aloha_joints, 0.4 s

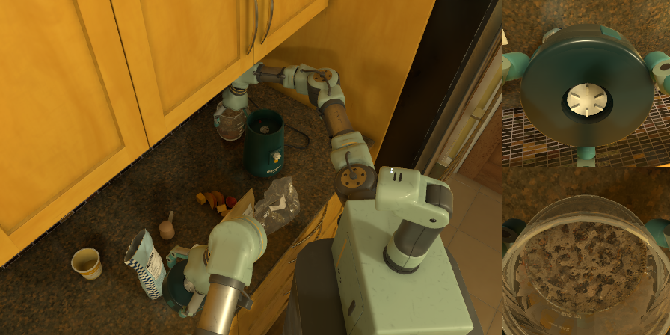R joints 66 91 -79 65 118 -78 143, 344 -760 1006, 19 -10 -98, -83 -54 -11, 102, tips 0 -58 146, 50 29 147, -53 30 147. L joints 106 14 -68 116 -139 133 130, 428 -12 1279, 41 -11 -91, 22 98 -2, 97, tips 0 57 147, 48 -28 146, -49 -28 146. Torso joints 471. Base. Camera 332 348 2105, -4 -62 -78, -100 5 1
[1.856, 0.249, -1.189, 2.020, -2.419, 2.314, 2.276, 0.68, 0.000, 0.057, 0.147, 0.048, -0.028, 0.146, -0.049, -0.028, 0.146, 1.153, 1.585, -1.375, 1.127, 2.053, -1.362, 2.495, 0.72, 0.000, -0.058, 0.146, 0.050, 0.029, 0.147, -0.053, 0.030, 0.147, 0.471, 0.000, 0.000, 0.000]

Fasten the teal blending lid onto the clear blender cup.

[1.856, 0.250, -1.187, 2.020, -2.418, 2.314, 2.276, 0.58, -0.001, 0.027, 0.143, 0.010, -0.008, 0.136, -0.011, -0.006, 0.136, 1.187, 1.761, -1.514, 1.194, 2.158, -1.280, 2.262, 0.61, 0.000, -0.027, 0.142, 0.009, 0.005, 0.136, -0.012, 0.007, 0.138, 0.471, 0.000, 0.000, 0.000]
